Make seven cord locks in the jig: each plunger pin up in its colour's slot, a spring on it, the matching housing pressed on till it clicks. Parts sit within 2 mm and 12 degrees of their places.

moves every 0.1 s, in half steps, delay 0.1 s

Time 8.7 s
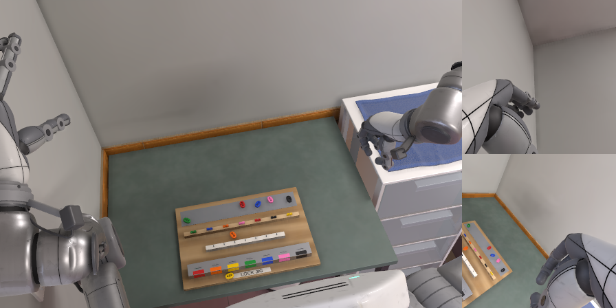C550 R564696410500600500448500586005t517536622i519566624m507547580r490543572e654682372 L430595364514517598534592479104t509510633i525388635m506387635r489387631e425685352

B505443538
B506444538
B505448536
B505454531
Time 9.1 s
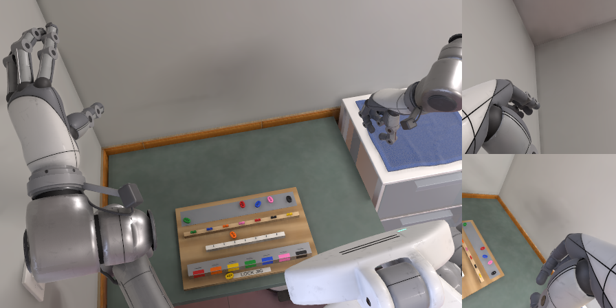C550 R569696429500600499439500579005t517536622i519566624m507547580r490543572e662682400 L442595369503517598536592483104t509510633i525388635m506387635r489387631e436685354

B503462525
B502474518
B501487510
hold
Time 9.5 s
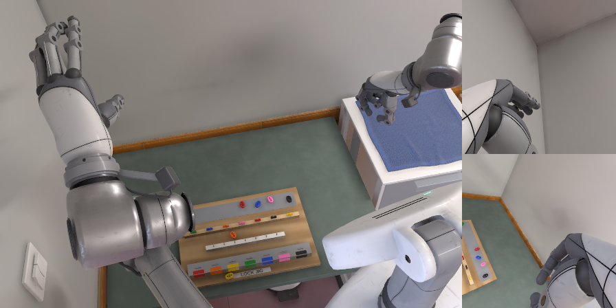C550 R570697440500600499434500575005t517536622i519566624m507547580r490543572e664681414 L447595371496517598537592485104t509510633i525388635m506387635r489387631e441685356

hold
L496500494
hold
hold
